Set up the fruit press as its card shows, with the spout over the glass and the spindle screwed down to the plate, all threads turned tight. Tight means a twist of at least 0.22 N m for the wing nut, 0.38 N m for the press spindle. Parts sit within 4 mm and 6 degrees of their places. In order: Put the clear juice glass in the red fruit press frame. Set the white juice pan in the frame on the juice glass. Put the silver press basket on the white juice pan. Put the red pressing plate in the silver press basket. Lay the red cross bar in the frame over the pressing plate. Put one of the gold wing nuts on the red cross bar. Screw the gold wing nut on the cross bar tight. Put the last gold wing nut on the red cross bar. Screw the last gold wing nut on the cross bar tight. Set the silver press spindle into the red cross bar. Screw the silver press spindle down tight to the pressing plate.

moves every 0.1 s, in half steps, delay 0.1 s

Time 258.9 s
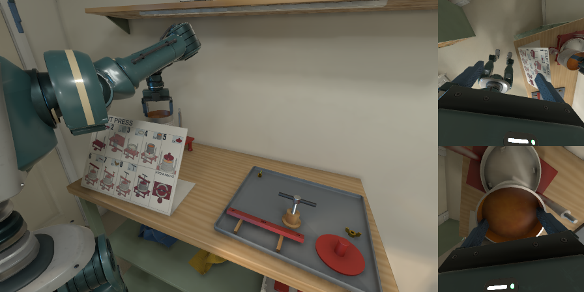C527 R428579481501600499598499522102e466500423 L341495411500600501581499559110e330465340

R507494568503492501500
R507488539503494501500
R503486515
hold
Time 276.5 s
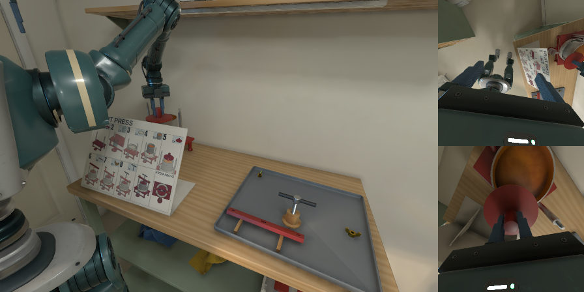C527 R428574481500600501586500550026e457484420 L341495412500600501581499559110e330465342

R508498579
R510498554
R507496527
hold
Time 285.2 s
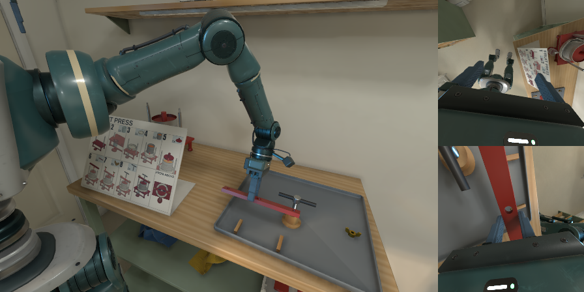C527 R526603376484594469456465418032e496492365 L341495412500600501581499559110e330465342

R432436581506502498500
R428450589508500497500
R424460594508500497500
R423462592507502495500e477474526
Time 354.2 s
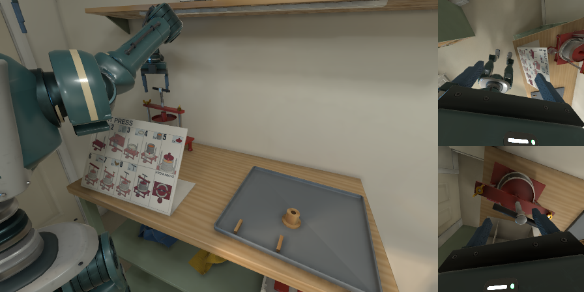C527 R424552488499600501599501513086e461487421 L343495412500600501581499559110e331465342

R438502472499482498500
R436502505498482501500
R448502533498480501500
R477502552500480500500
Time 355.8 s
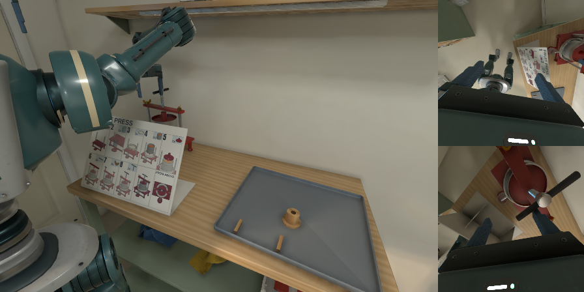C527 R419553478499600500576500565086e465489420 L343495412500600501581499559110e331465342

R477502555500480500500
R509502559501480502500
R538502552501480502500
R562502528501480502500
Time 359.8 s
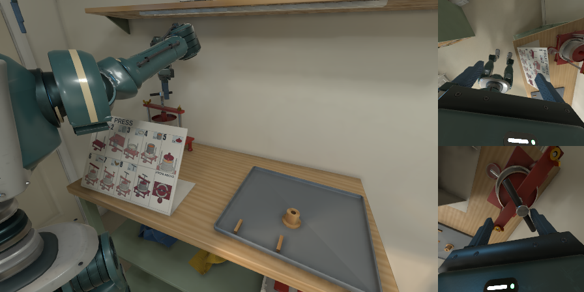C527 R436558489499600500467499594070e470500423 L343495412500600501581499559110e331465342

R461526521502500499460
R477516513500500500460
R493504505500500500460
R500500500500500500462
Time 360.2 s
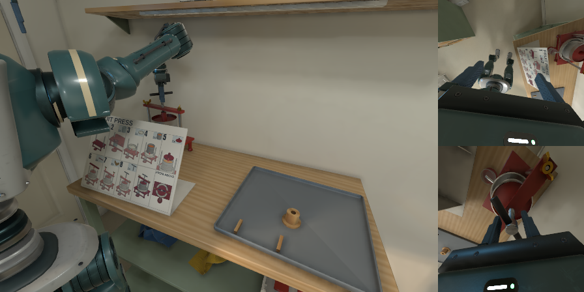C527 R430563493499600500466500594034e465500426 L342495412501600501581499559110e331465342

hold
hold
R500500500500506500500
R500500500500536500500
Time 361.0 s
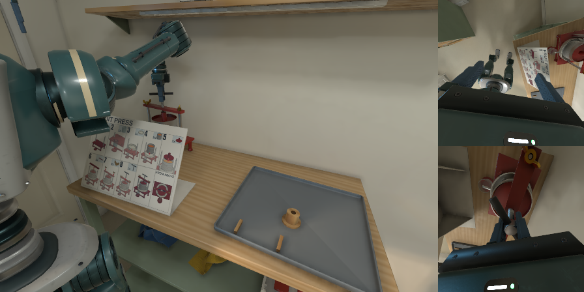C527 R430563493499600500512500599021e464498426 L342495412501600501581499559110e331465342

R500500500500572500500
R500500500500564500500
R500500500500554500500
R500500500500534500500
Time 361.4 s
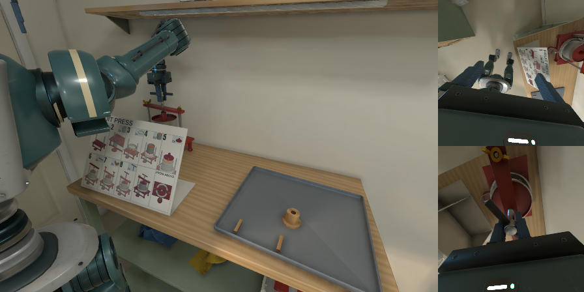C527 R430563493499600500556500583021e463497426 L342495412501600501581499559110e331465342

R500500500500516500500
hold
hold
R500500500500506500522
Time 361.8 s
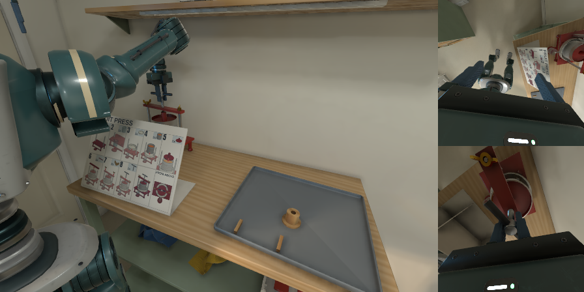C527 R430563493499600500563500578021e463496426 L342495412501600501581499559110e331465342

hold
hold
hold
hold
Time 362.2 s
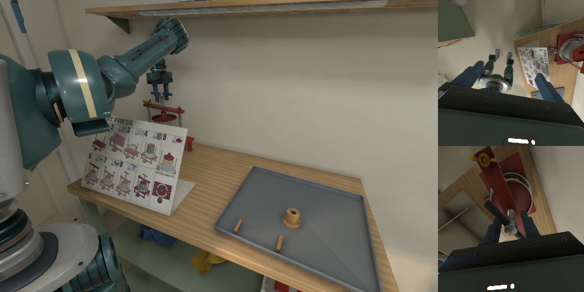C527 R430563493499600500565500576043e463496425 L342495412501600501581499559110e331465342

hold
R500486500
R500464500
R499448491
R495440479
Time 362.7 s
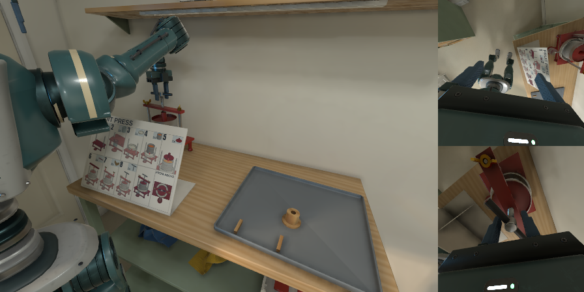C527 R430558493499600500565500576043e463494424 L342495412501600501581499559110e331465342

R491452455
R484476426
R481496404
R480500400e558512461
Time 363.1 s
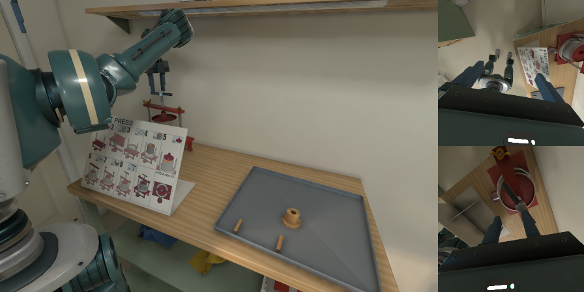C527 R427550481499600501565500576043e472491417 L342495412501600501581499559110e331465342

R482502413e547518470
R485502435
R490502461
R496500483
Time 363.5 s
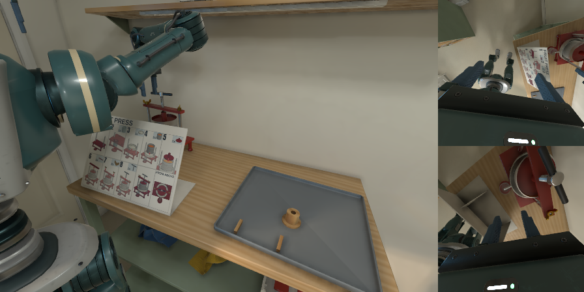C527 R424550464500600501565500576043e479494412 L342495412501600501581499559110e331465342

R499500496
hold
hold
hold
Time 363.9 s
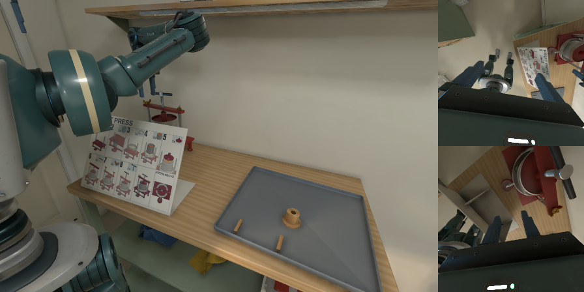C527 R424550463500600500565500576043e480494411 L342495412501600501581499559110e331465342

hold
hold
hold
hold
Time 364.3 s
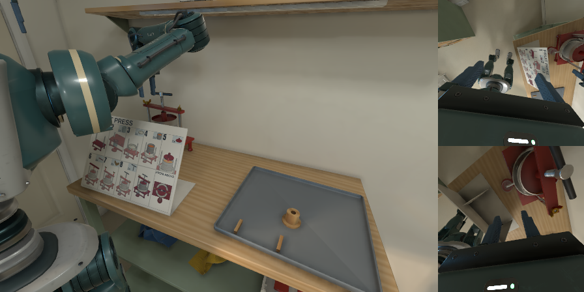C527 R424550463500600500565500576043e480494412 L342495412501600501581499559110e331465342

hold
hold
hold
hold
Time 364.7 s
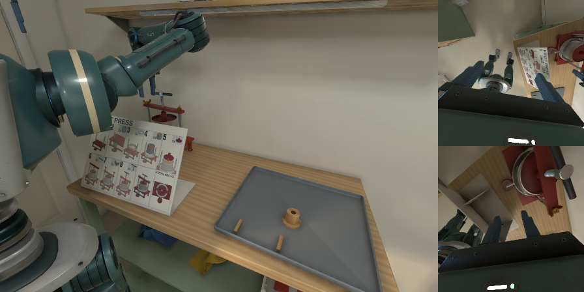C527 R424550463500600500565500576043e480494412 L342495412501600501581499559110e331465342

done
